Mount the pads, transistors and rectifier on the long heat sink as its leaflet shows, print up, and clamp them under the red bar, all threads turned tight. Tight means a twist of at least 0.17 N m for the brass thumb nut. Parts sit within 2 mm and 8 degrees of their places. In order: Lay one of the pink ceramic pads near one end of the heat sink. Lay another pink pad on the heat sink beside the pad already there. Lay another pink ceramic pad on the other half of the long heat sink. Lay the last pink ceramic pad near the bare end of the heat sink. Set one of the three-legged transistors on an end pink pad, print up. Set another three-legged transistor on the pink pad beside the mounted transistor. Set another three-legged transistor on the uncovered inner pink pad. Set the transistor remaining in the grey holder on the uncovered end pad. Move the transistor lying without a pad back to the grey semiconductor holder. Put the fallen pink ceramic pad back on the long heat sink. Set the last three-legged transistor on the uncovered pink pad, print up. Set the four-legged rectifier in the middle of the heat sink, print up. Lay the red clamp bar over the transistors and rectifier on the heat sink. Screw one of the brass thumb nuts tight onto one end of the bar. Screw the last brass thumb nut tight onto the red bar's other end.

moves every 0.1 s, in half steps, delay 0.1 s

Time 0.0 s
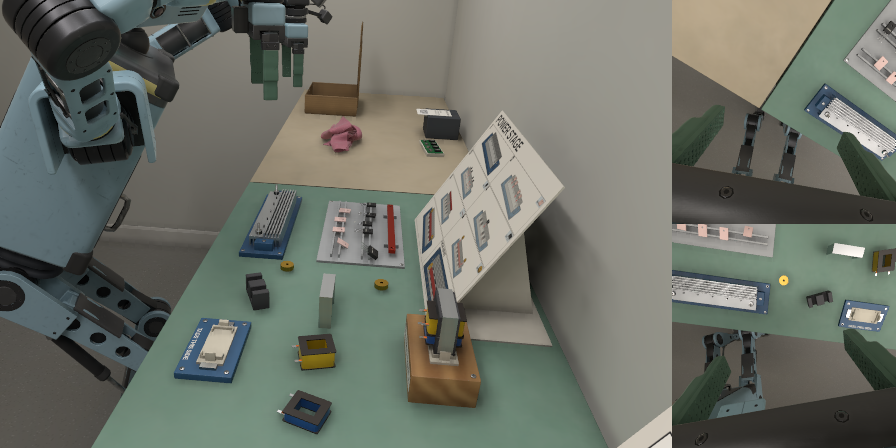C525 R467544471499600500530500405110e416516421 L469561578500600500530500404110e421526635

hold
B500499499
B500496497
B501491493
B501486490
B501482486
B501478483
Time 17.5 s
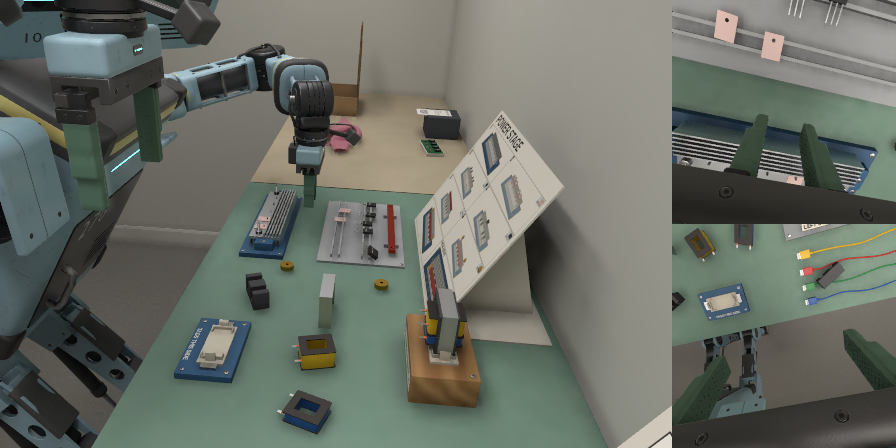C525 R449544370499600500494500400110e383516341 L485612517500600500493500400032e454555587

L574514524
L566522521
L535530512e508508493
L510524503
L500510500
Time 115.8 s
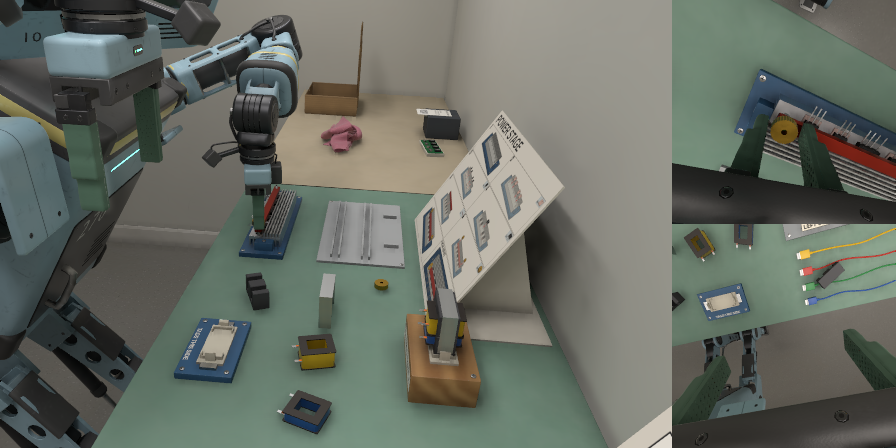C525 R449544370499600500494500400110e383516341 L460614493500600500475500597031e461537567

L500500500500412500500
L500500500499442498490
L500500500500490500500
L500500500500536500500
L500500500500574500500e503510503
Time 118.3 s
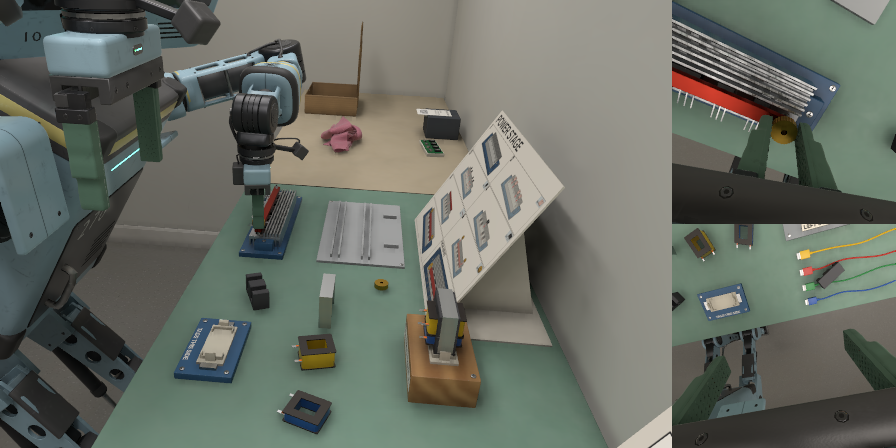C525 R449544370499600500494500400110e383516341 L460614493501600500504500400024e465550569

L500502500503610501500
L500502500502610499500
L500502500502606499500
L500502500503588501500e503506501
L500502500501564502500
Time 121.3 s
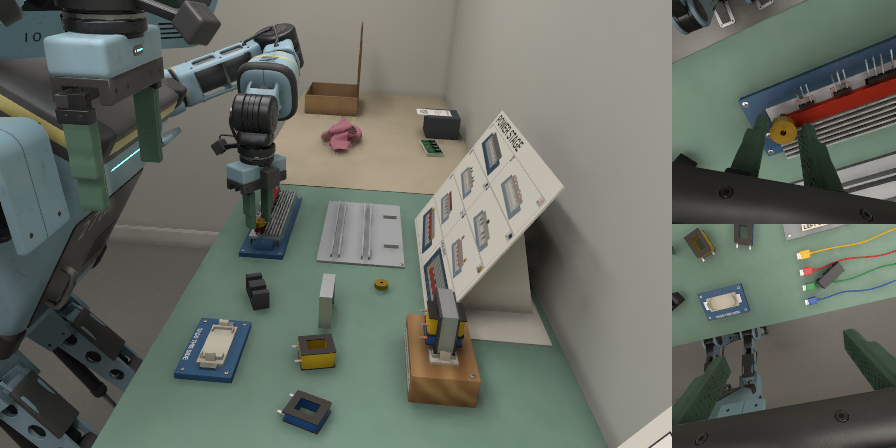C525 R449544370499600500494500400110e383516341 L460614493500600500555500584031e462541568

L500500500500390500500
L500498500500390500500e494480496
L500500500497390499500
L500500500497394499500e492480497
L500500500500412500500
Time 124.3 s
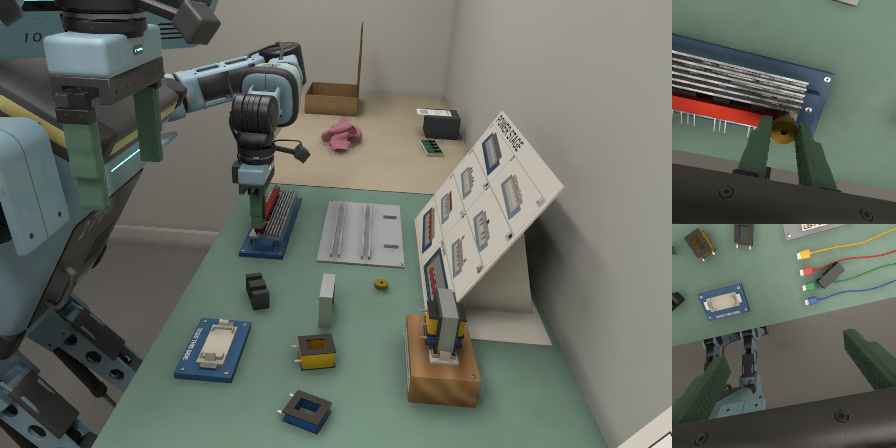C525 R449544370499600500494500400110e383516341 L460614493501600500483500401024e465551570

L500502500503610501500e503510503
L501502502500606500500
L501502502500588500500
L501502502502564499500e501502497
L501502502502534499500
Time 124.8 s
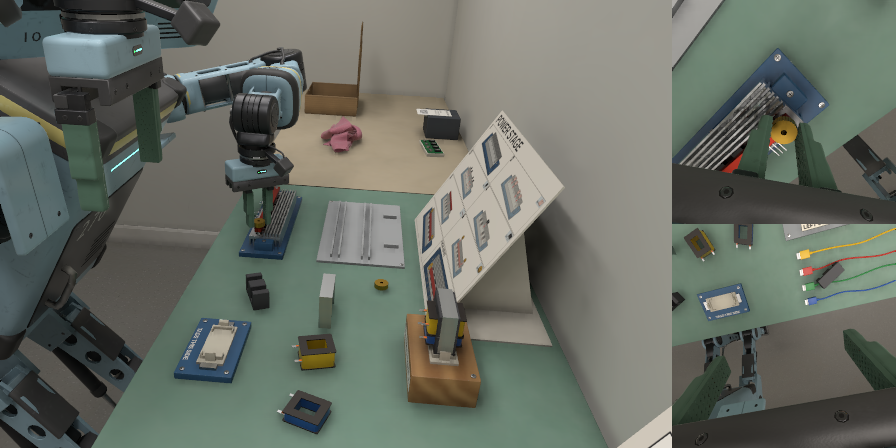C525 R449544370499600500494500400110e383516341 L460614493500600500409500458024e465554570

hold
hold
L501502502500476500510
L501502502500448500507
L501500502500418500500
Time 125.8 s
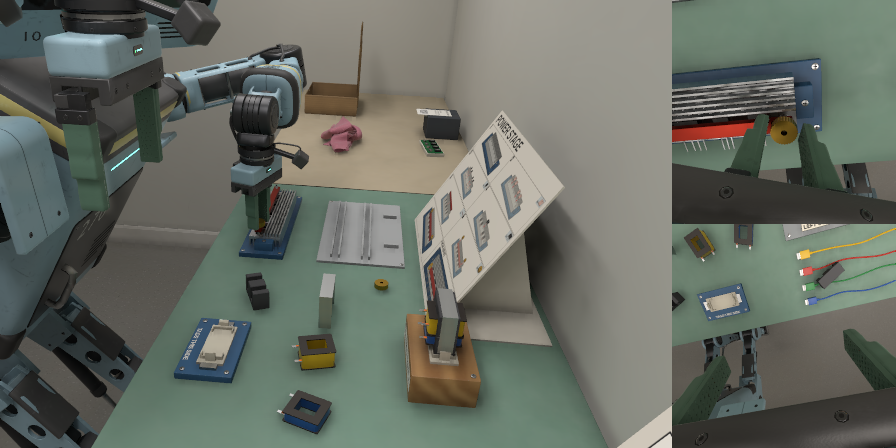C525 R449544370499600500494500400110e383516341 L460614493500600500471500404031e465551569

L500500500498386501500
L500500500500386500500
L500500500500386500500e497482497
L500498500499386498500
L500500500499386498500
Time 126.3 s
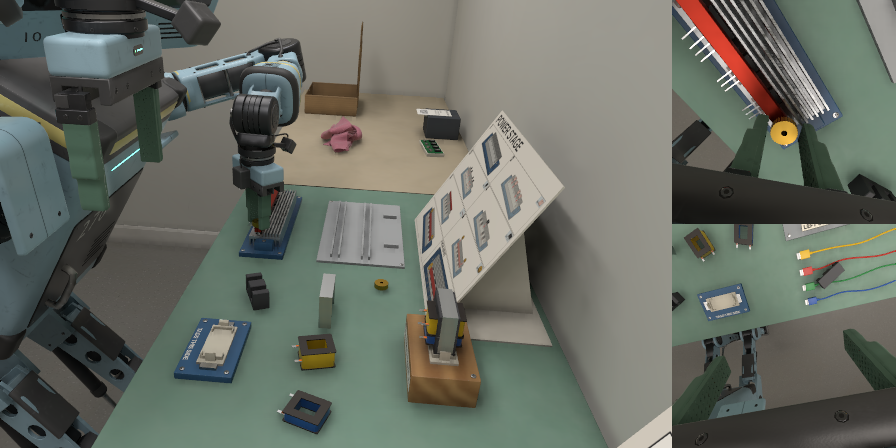C525 R449544370499600500494500400110e383516341 L460614493500600500570500429031e464548569

L500500500497386499500e496486500
L500500500498386501500
L499500498500386500500
L499500498500386500500e497482493
L500500500499386498500
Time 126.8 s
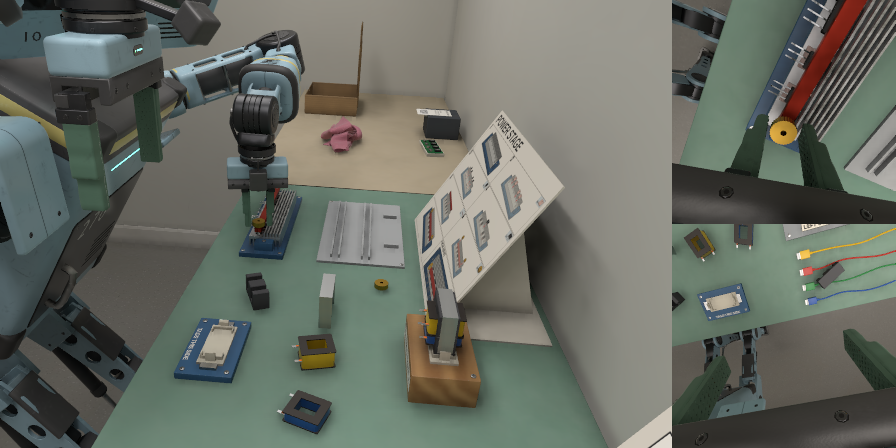C525 R449544370499600500494500400110e383516341 L460614493500600500596500528031e463544569

L500500500499386498500
L500500500498386501500e495482498
L500500500498384501500
L500500500500386500500
L500500500500386500500e494480496
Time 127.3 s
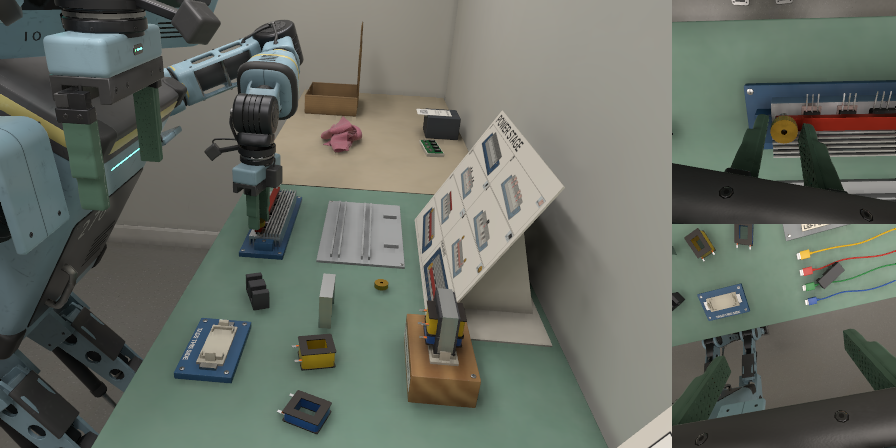C525 R449544370499600500494500400110e383516341 L460614493500600500521500598031e462539568

L500500500499390498500
L500498500499410498500
L500500500500438500486
L500500500500488500500
L500500500500538500500e501502502
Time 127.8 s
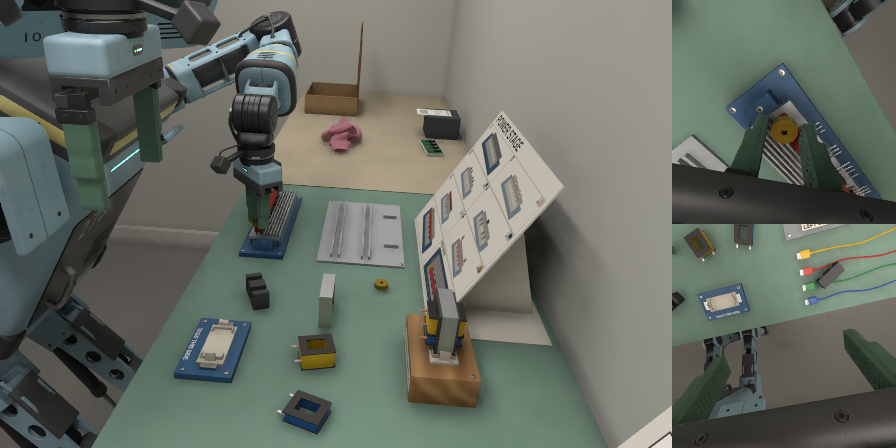C525 R449544370499600500494500400110e383516341 L460614493500600500438500578027e461536566

L500500500500578500500
L500500500500604500500
L500500500501614502500e504516505
L500500500503614501490
L500500500502614499500
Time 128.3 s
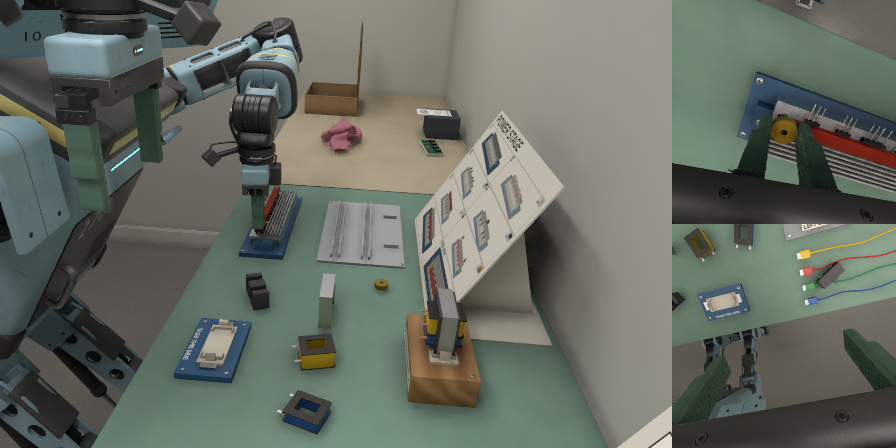C525 R449544370499600500494500400110e383516341 L460614493500600500505500600024e462539568

L500500500502616499500e506518504
L500500500502616499500
L500500500502614499500e504514505
L500500500502614499500
L500500500502616499500e504512499
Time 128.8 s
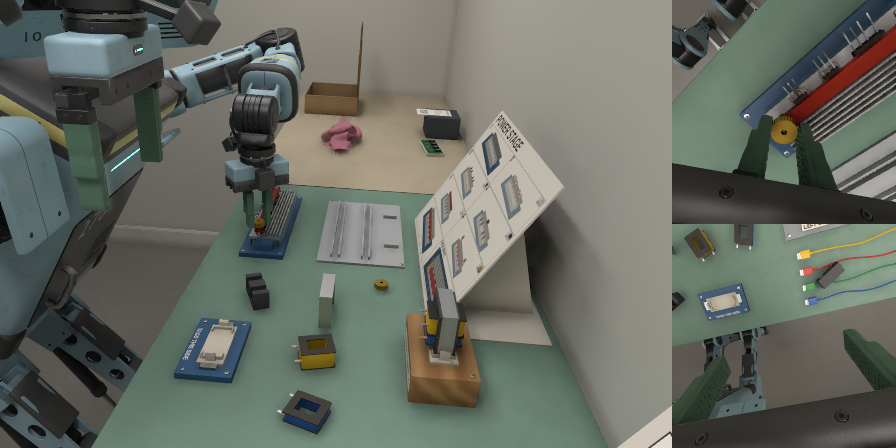C525 R449544370499600500494500400110e383516341 L460614493500600500590500543024e463544569

L500500500502616499500
L500500500502614499500e504512499
L500500500500614500500
L500500500500616500500e501512504
L501500502503616501500
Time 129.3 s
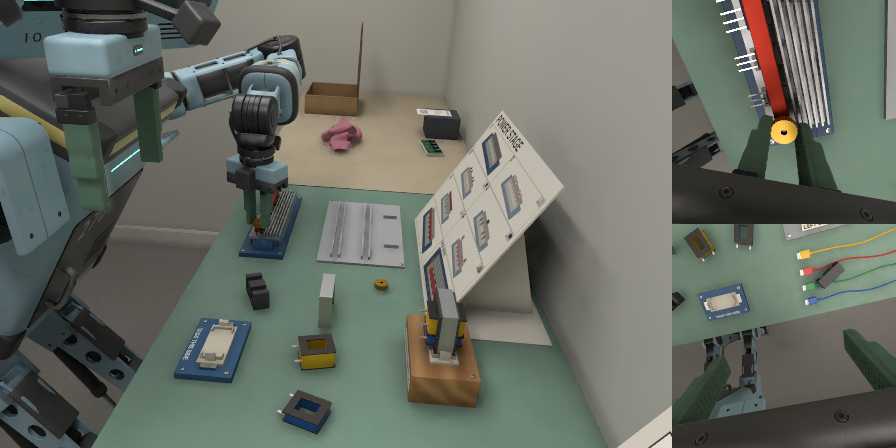C525 R449544370499600500494500400110e383516341 L460614493500600500581500441024e464548569

L500500500503612501500e504510499
L500500500503596501500
L500500500502578499500
L501500502502560499500e501504502
L501500502503548501500
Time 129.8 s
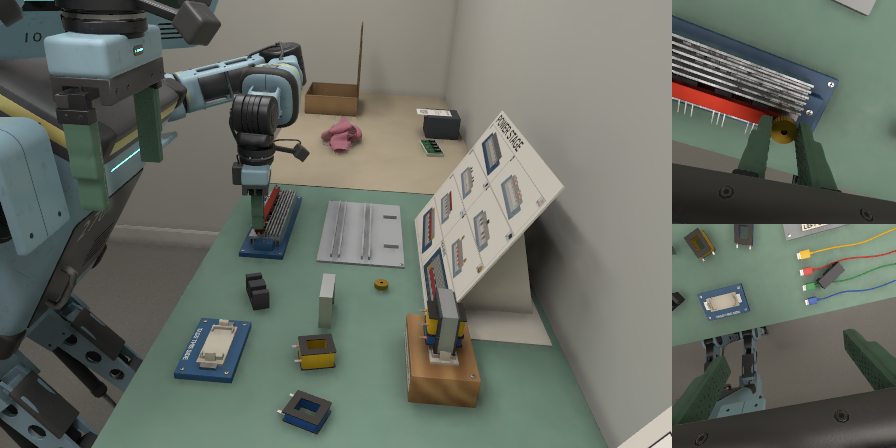C525 R449544370499600500494500400110e383516341 L460614493500600500499500400024e465551570

L500500500503538501500
L500500500502528499500
L500500500500516500500
hold
hold
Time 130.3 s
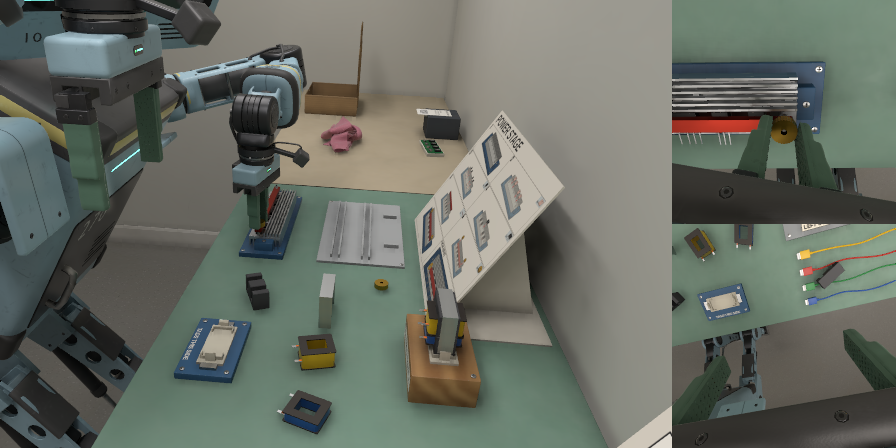C525 R449544370499600500494500400110e383516341 L460614493500600500469500405024e465552570

L500500500500502500511
hold
hold
hold
hold
L500488500
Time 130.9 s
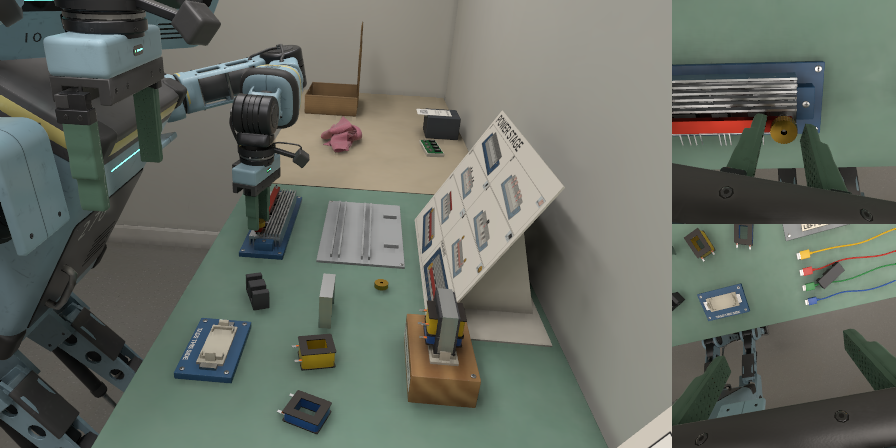C525 R449544370499600500494500400110e383516341 L460614493500600500468500405035e465552570

L506476498500496500500
L527472487500474500500e500476485
L549474472500450500507
L572484459500430500500
L587494453500416500500
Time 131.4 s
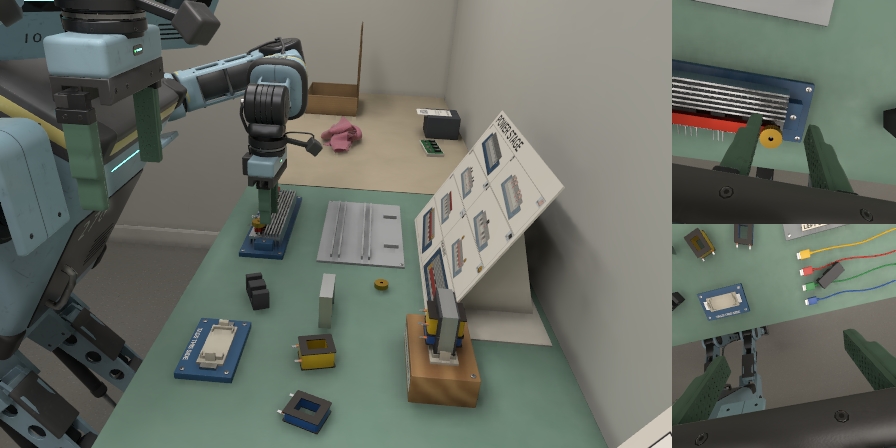C525 R449544370499600500494500400110e383516341 L467608489500600500494500400042e465548567

L590500451500410500500e520492443
L592500449499410498500e518488437
L592500449499410498500
L592500449499408498500
L592500449499408498500
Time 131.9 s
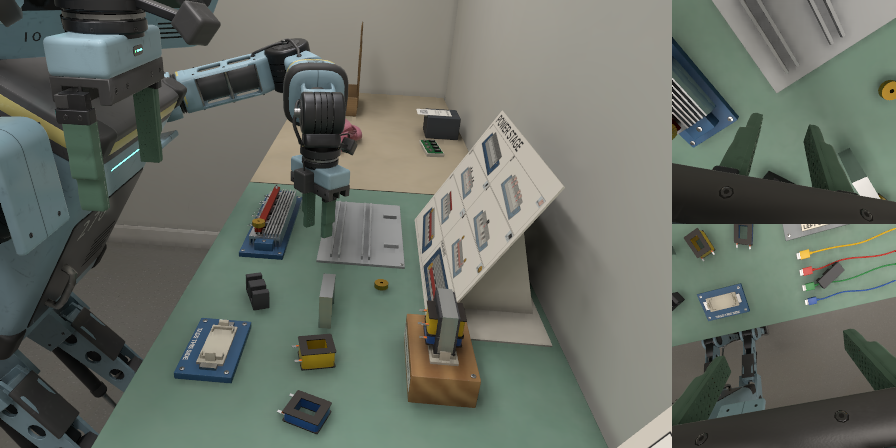C525 R449544370499600500494500400110e383516341 L492608475499600500570501429042e471547551

L592502449499408498500
L592506449499410498500
L589516452500414500500
L564542466500436500500
L537562479499464498500
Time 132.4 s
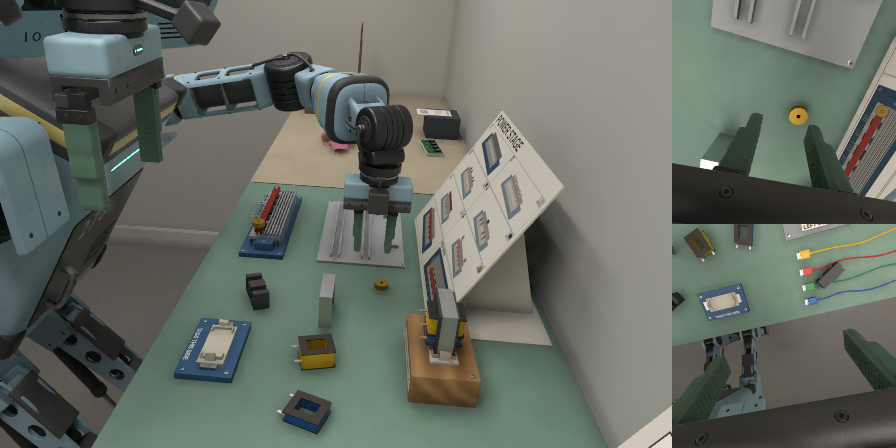C525 R449544370499600500494500400110e383516341 L516610462499600500600501504042e473550527

L516556492499484498500
L506538498
L500518500
hold
L500500500
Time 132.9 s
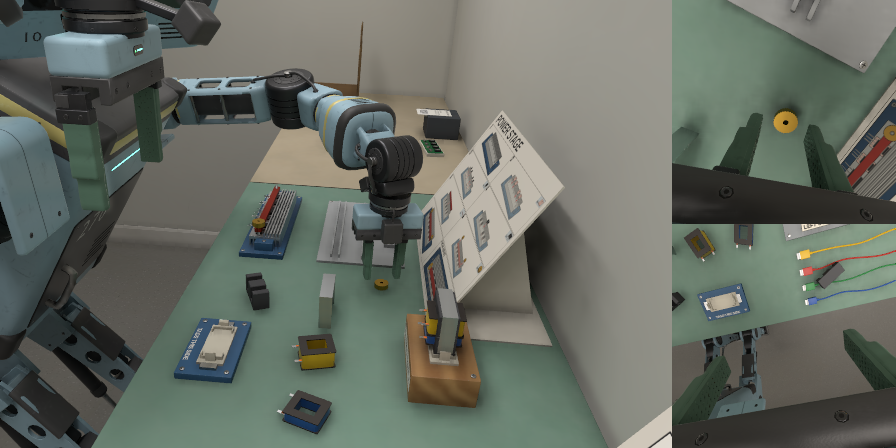C525 R449544370499600500494500400110e383516341 L519621460499600500599501515042e474557522

hold
L501502502
L503510501
L504520500499500498500
L502524499
L500522500502500499480
L500514500
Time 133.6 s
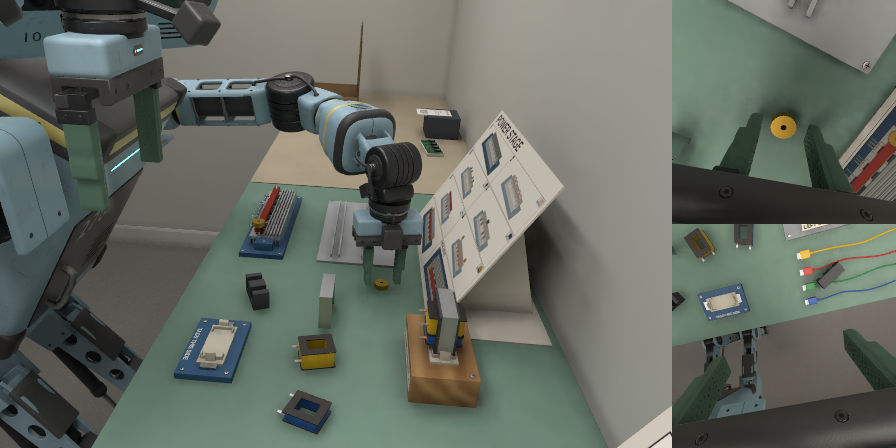C525 R449544370499600500494500400110e383516341 L520624460500600500599500515042e474559522

L500506500500500500500
hold
L500500500e499492498
L500488500500500500497
L500470500500500500497
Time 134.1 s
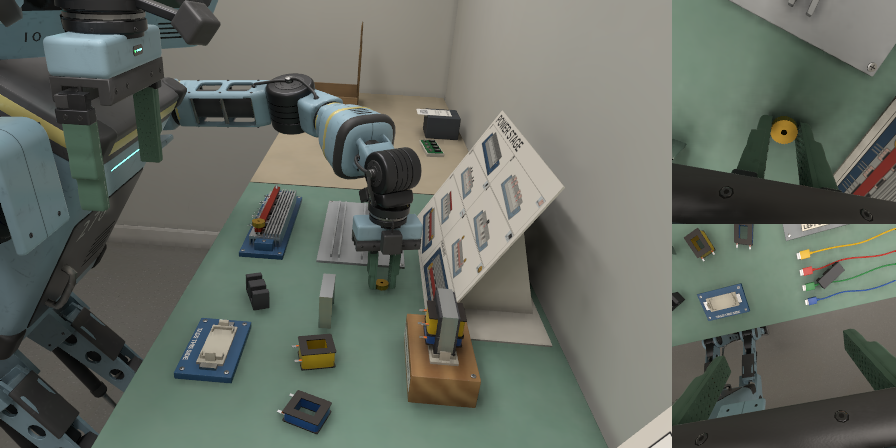C525 R449544370499600500494500400110e383516341 L520626460500600500599500515024e474559521

L500442500
L498420505500496500500
L484420526500474500500
L466436550500450500500
L453464570500428500500
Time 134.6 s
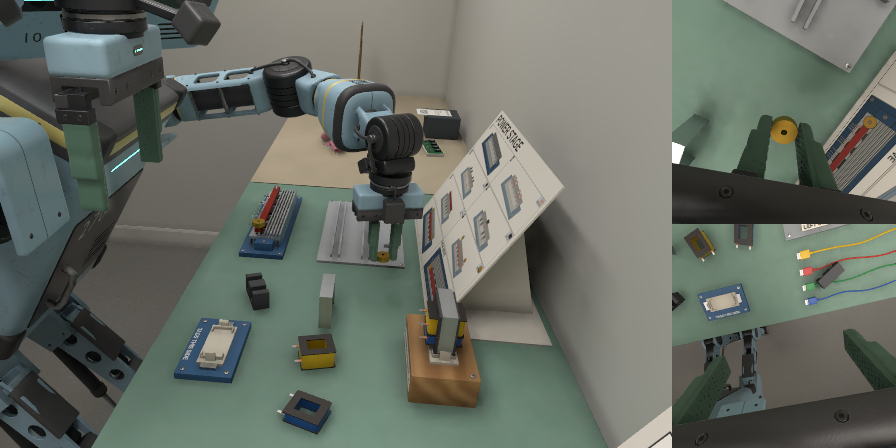C525 R449544370499600500494500400110e383516341 L518611462500600500597500523024e473550525

L446488582500414500500
L442500587500408500500e477466604
L439500591500406500500e468462599
L437500592501404502500e461468597
L437502592499404503500e457474592
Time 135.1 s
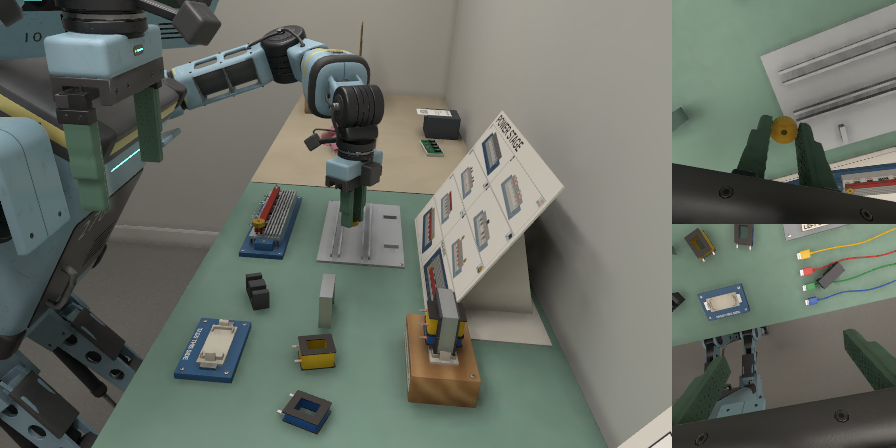C525 R449544370499600500494500400110e383516341 L504606484501600500553499585024e468540552

L437502592500404500500
L437500592500404500500
L437502592501404502500e446510592
L439502591499404503500e443530596
L440502593501404502500e436538594
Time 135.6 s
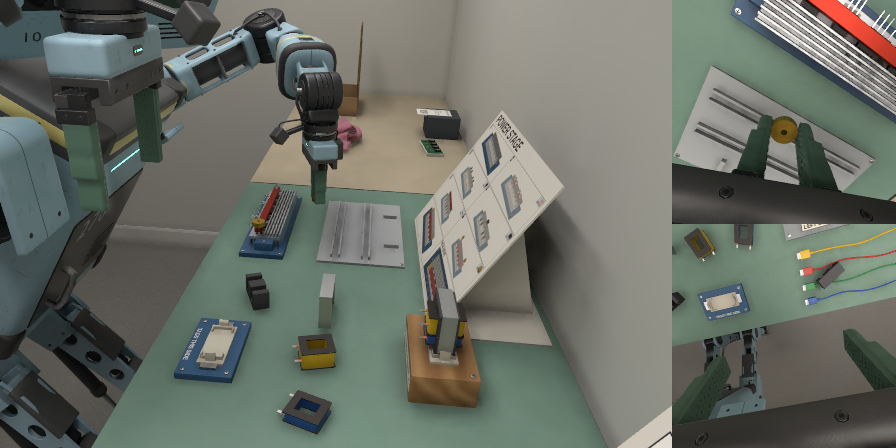C525 R449544370499600500494500400110e383516341 L487606509500600500466500594024e454536578

L438500593501404502500e428548591
L438500593500404500500e419550584
L439502591500404500500e412556578
L445506584501412502500
L453514572501426502500
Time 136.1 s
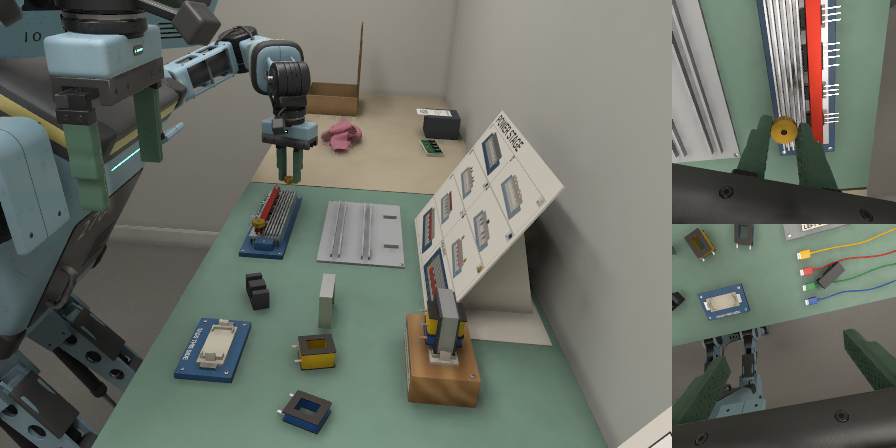C525 R449544370499600500494500400110e383516341 L470606534501600499405501532024e434549602

L471522546503454501500
L488526518503482501500
L499518503
L502508499
L502502499500500500500
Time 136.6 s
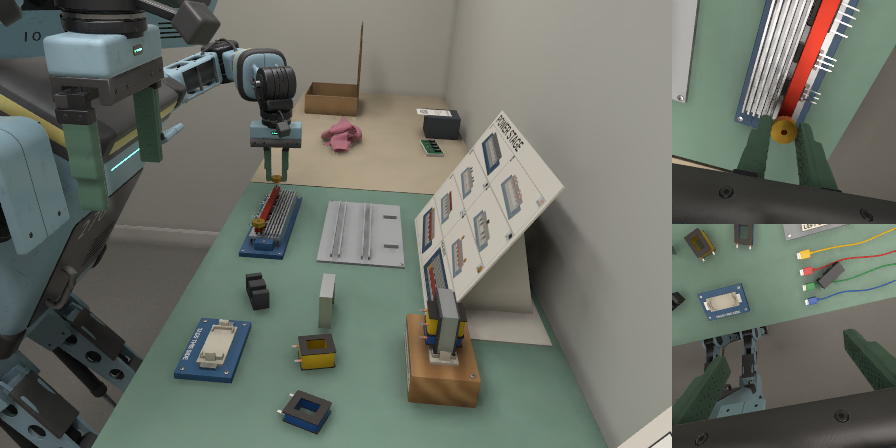C525 R449544370499600500494500400110e383516341 L463611544500600500400500495024e422556609

L500500500
hold
L499498498
hold
L499500498
L499502498
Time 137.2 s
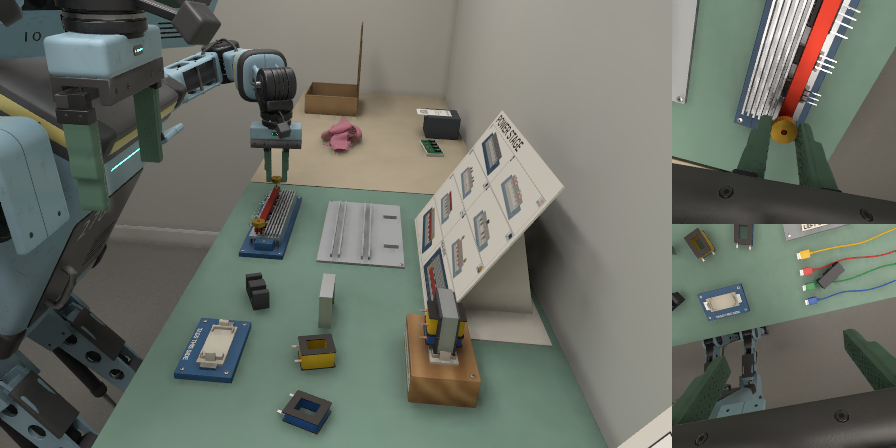C525 R449544370499600500494500400110e383516341 L463611544500600500400500495024e422556609

L500506500
L500510500
L500510500
L500508500
L500506500
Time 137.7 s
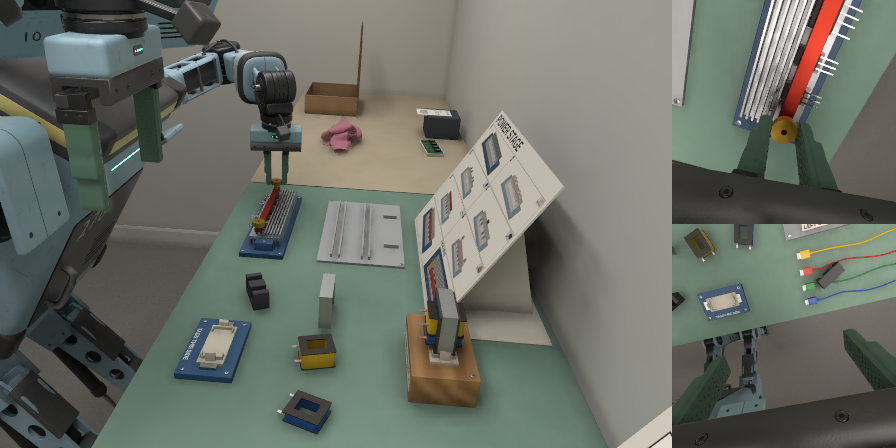C525 R449544370499600500494500400110e383516341 L463613543500600500400500495024e423557609

L500504500
hold
hold
L500502500500522500500
L500502500500550500500
L500502500500578500500
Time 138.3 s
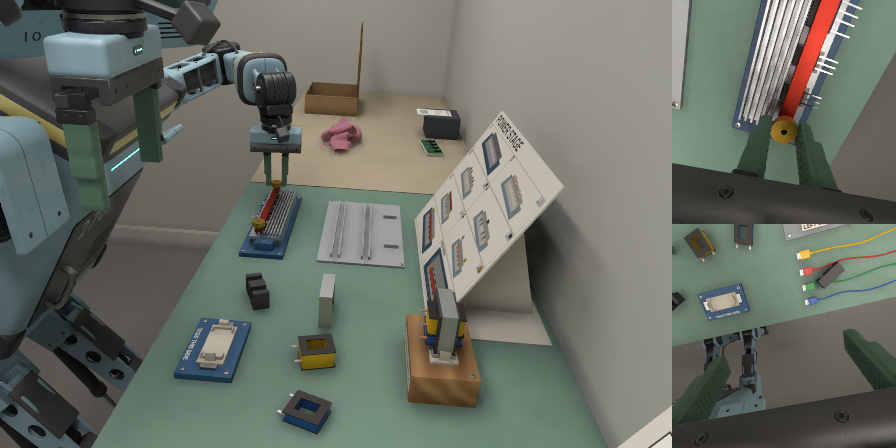C525 R449544370499600500494500400110e383516341 L463613543500600500400500502024e423557609

L500502500500600500500e498498501
L500502500500610500500
L500502500500610500500
L500502500500610500500
L500502500500612500500e498498501
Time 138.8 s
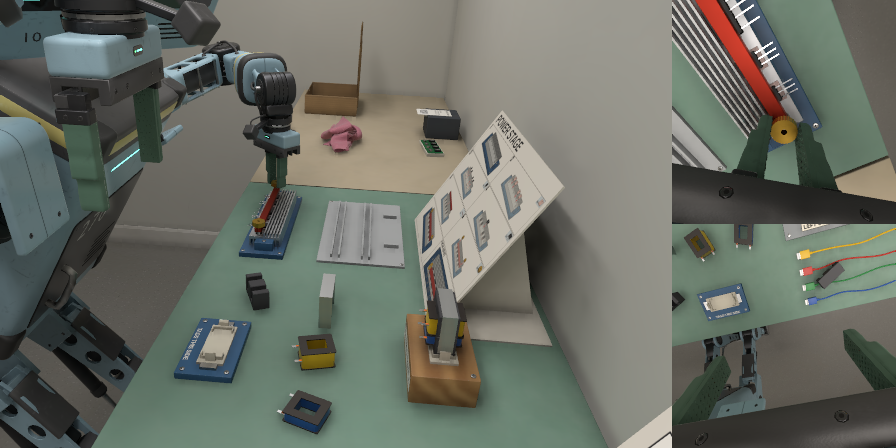C525 R449544370499600500494500400110e383516341 L463613543500600500438500579024e423558609

L500502500502612499500
L500502500502612499500
L500502500501610502500
L500502500501610502500e500496500
L500502500500612500500
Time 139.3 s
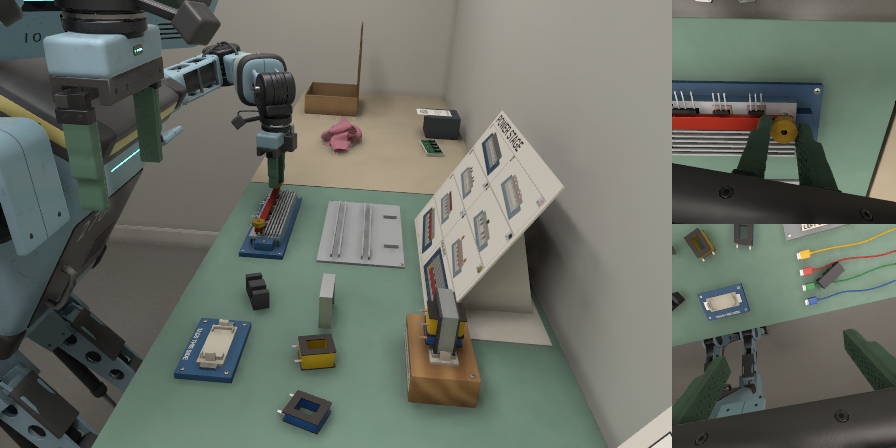C525 R449544370499600500494500400110e383516341 L463613543500600500537500593024e423558609

L501502502500612500500
L501502502500610500500
L501502502500610500500e498502501
L501502502503612501500
L501502502503612501500
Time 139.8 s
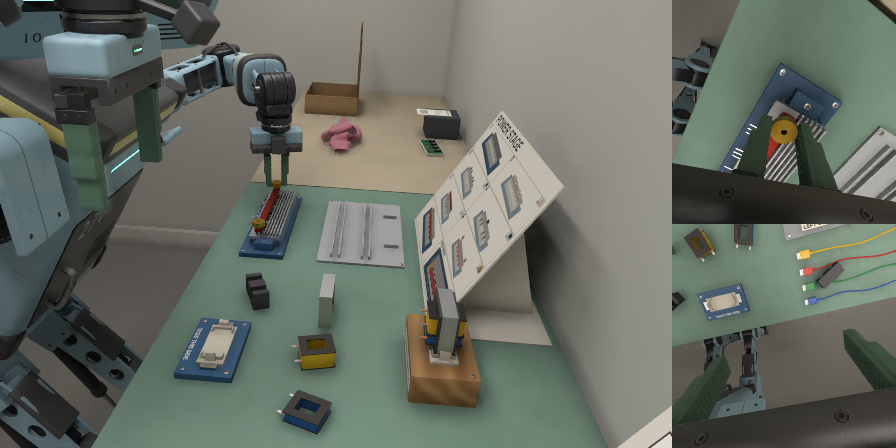C525 R449544370499600500494500400110e383516341 L463613543500600499599500515024e422559609

L501502502500610500500e499498498
L501502502500610500500
L501502502500612500500
L501502502501610502500
L501502502503610501500
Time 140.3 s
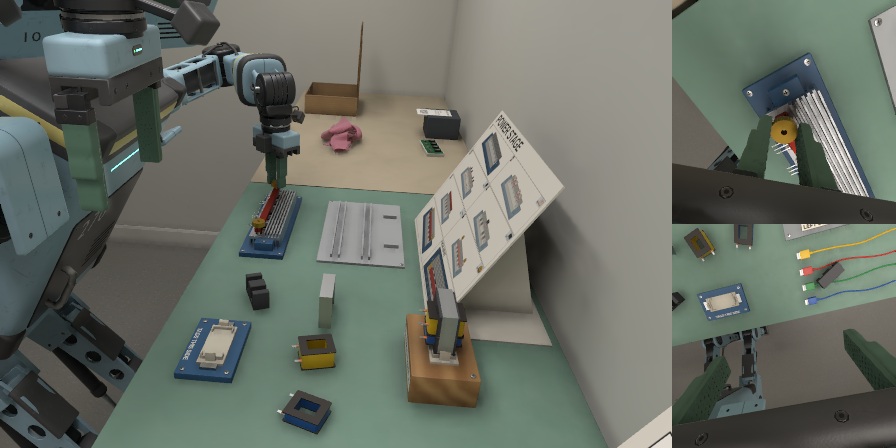C525 R449544370499600500494500400110e383516341 L463613543500600500562499422024e422559609

L501502502502610499500e501496497
L501502502500612500500
L501502502500608500500
L500502500503588501500
L500502500502564499500
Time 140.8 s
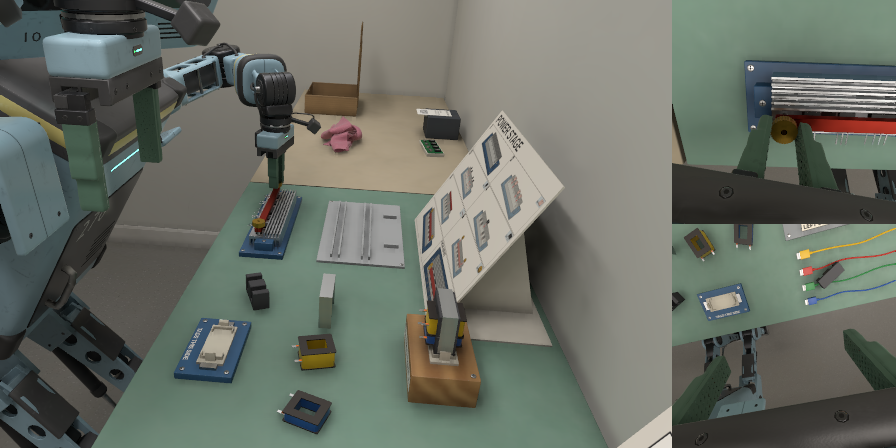C525 R449544370499600500494500400110e383516341 L463614543500600499465499406024e422559610

L500502500500534500500
hold
hold
L500502500500478500507
L500502500500450500500e498494501
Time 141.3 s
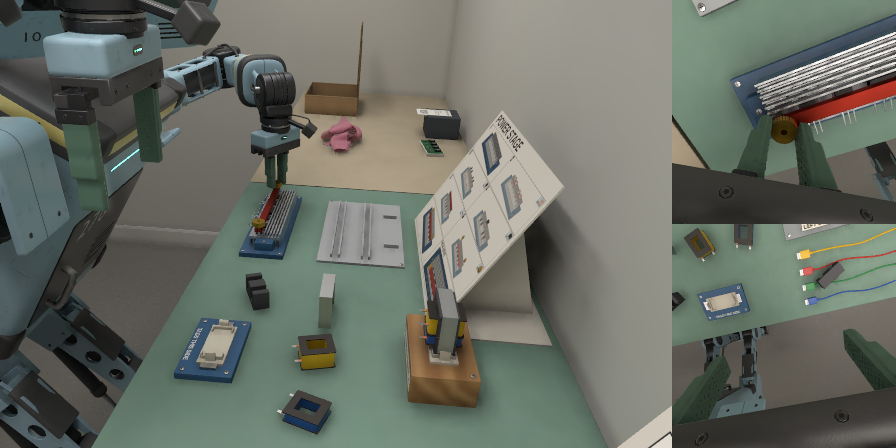C525 R449544370499600500494500400110e383516341 L463614543500600500439500421024e423560609

L500502500500422500500
L500500500500402500500
L500500500500392500500
L500500500500390500500e500496500
L500498500499390498500
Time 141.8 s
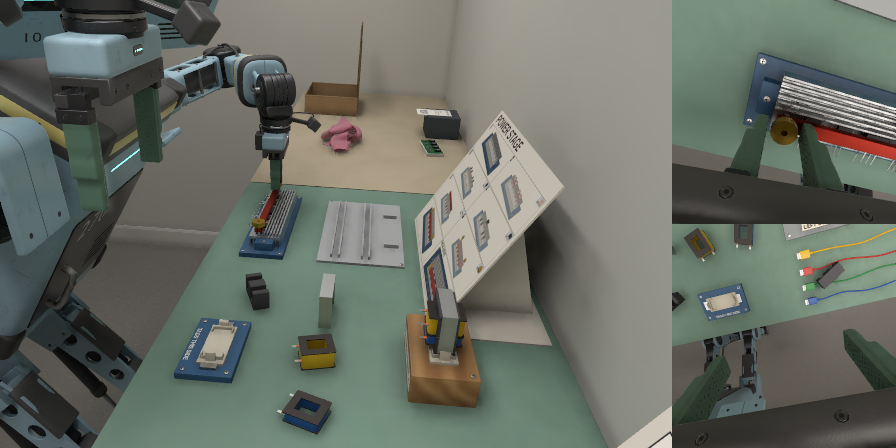C525 R449544370499600500494500400110e383516341 L463614543500600500509500400031e423559609

L500498500499390498500
L500500500500390500500e500496500
L500500500498390501500
L500500500499390498500
L500500500499390498500
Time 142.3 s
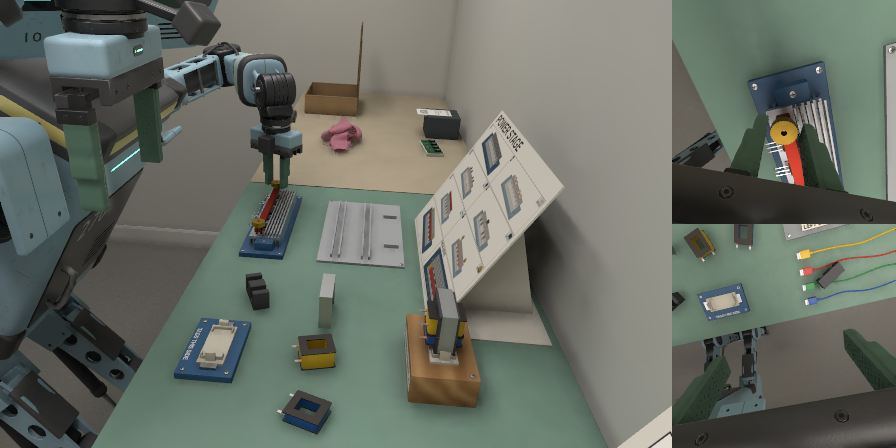C525 R449544370499600500494500400110e383516341 L463614543500600500590500457031e423558609

L500500500500392500500e500496500
L500500500500390500500
L502500499500390500500
L500500500499390498500e496494501
L500500500499390498500
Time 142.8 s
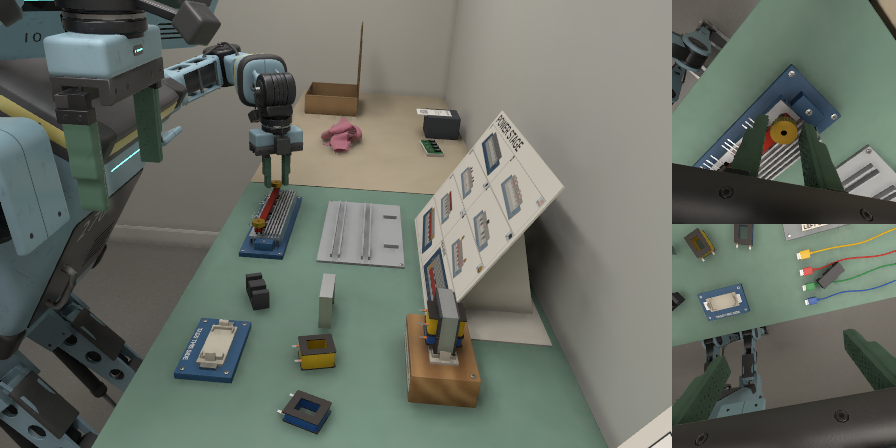C525 R449544370499600500494500400110e383516341 L463614543500600500584500555031e423559609

L500498500500390500500
L500500500500390500500
L500500500500390500500
L500500500499390498500e496496501
L500500500499392498500
